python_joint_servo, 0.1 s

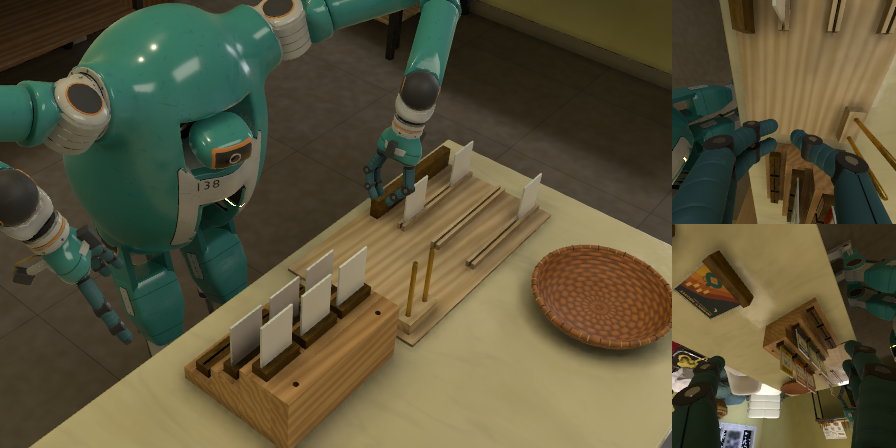R joints 71 119 -56 111 136 -69 -144, 379 -391 1095, 22 42 -88, -89 45 -1, 126, tips 0 -75 146, 12 74 147, -12 74 147. L joints 101 89 -96 129 -74 63 60, 340 241 937, -8 -20 -98, 99 9 -10, 14, tips 0 16 146, 12 -15 147, -12 -15 147. Torso joints 468. Base. Camera 1231 -852 2025, -52 56 -64, 70 71 5
right.servo_j([1.241, 2.079, -0.973, 1.930, 2.371, -1.211, -2.513])
right.gripper.move(0.126)
right.move_thumb(0.000, -0.075, 0.146)
right.move_index(0.012, 0.074, 0.147)
right.move_middle(-0.012, 0.074, 0.147)
left.servo_j([1.759, 1.562, -1.669, 2.254, -1.297, 1.105, 1.049])
left.gripper.move(0.014)
left.move_thumb(0.000, 0.016, 0.146)
left.move_index(0.012, -0.015, 0.147)
left.move_middle(-0.012, -0.015, 0.147)
torso.move(0.468)
base.move(0.000, 0.000, 0.000)

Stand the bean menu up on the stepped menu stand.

right.servo_j([1.240, 2.078, -0.973, 1.930, 2.369, -1.211, -2.512])
left.servo_j([1.685, 1.723, -1.686, 2.279, -1.339, 1.077, 0.899])
left.gripper.move(0.013)
